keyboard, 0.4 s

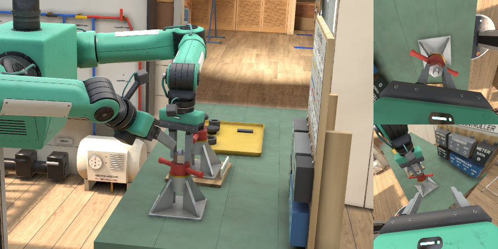R -56 424 1332, 52 58 63, 77 0 -64, 78. L 1 534 1551, 0 100 0, -90 0 44, 32. Camera 1559, 1 28 96, 100 -3 0

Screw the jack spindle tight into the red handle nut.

L> f1 e48 x13
